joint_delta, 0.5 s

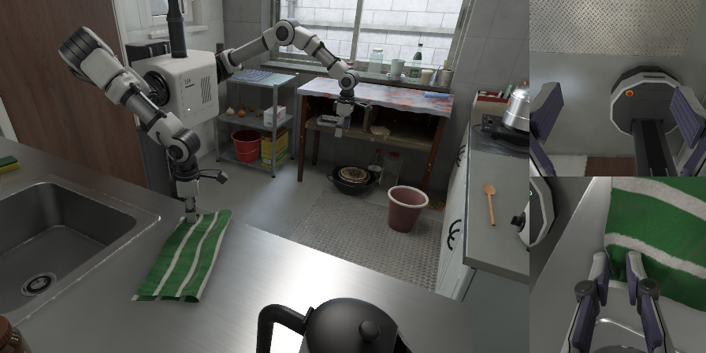R joints 146 47 104 -53 -48 -26, 477 -485 18, -3 3 -100, 61 -79 -4, 16. L joints 123 0 68 0 -55 0, 680 248 46, 0 0 -100, 0 -100 0, 96. Torso joints 643. Camera 1020 -1051 582, -41 76 -50, 88 48 1

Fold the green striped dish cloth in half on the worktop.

R498499478516490477487 L500500501500500500500
